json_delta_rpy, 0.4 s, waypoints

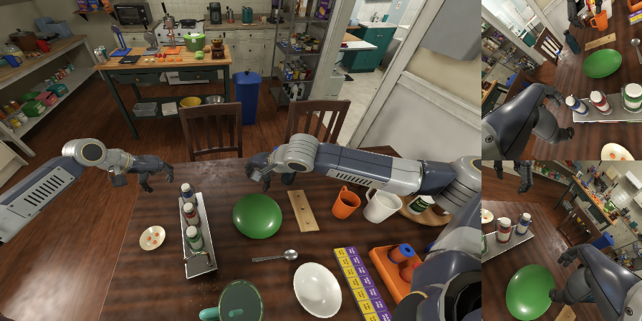R 497 -87 290, 0 0 -100, 86 50 0, 56, tips 16 11 125, 24 83 126, 6 82 126, -10 40 66, -22 39 59. L 524 246 268, 1 1 -100, -62 78 0, 52, tips 16 -13 125, 24 -81 125, 6 -81 125, -10 -40 64, -22 -39 58. Base. Camera 115 -4 778, 70 -5 -71, -7 -100 0

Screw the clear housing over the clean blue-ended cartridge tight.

{"right": {"position": {"x": 0.9, "y": -1.1, "z": -0.5}, "rotation": {"roll": -0.2, "pitch": 0.1, "yaw": 0.7}, "thumb": {"thumb_x": 0.0, "thumb_y": -0.4, "thumb_z": 0.0}, "index": {"index_x": 0.0, "index_y": 0.7, "index_z": 0.0}, "middle": {"middle_x": 0.0, "middle_y": 1.4, "middle_z": 0.0}, "ring": {"ring_x": 0.0, "ring_y": 0.0, "ring_z": 0.1}, "little": {"little_x": 0.0, "little_y": 0.1, "little_z": 0.2}}, "left": {"position": {"x": -46.4, "y": 45.4, "z": 32.2}, "rotation": {"roll": -0.2, "pitch": 0.2, "yaw": 30.5}, "thumb": {"thumb_x": -0.2, "thumb_y": -0.1, "thumb_z": 0.0}, "index": {"index_x": 0.7, "index_y": -0.7, "index_z": -0.2}, "middle": {"middle_x": -0.5, "middle_y": -1.0, "middle_z": -0.3}, "ring": {"ring_x": 0.0, "ring_y": 0.2, "ring_z": 0.8}, "little": {"little_x": 0.1, "little_y": -0.1, "little_z": 0.9}}, "base": {"forward": 0.2, "left": -0.1, "turn_left": 0.0}}
